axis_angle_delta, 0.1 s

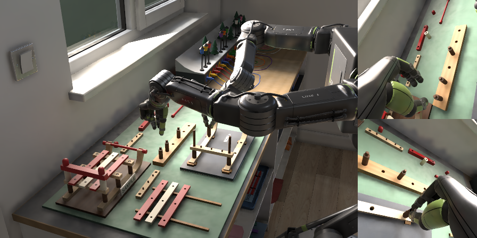R 490 -85 87, 6 0 -100, 86 -50 5, 0, tips 15 36 125, 16 54 126, 6 45 63, -10 43 56, -22 41 51. L 642 60 140, 0 0 -100, -50 86 0, 29, tips 15 -25 124, 24 -69 126, 7 -69 125, -10 -40 66, -22 -40 59. Base. Camera 405 1185 763, 13 -88 -46, -99 -14 -2

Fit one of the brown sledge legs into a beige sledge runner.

right position: -0.1 -0.1 -0.6; rotation: 0.15 -0.99 0.00 0.4; gripper: 0.0; thumb: 0.2 1.2 -0.4; index: 0.2 -1.3 -0.5; middle: 0.0 -0.1 0.0; ring: 0.0 0.0 0.0; little: 0.1 0.0 0.0
left position: 0.0 0.0 0.0; gripper: 3.0; thumb: 0.0 0.0 0.0; index: 0.0 0.0 0.0; ring: 0.0 0.0 0.0; little: 0.0 0.0 0.0
base: 0.0 0.0 0.0
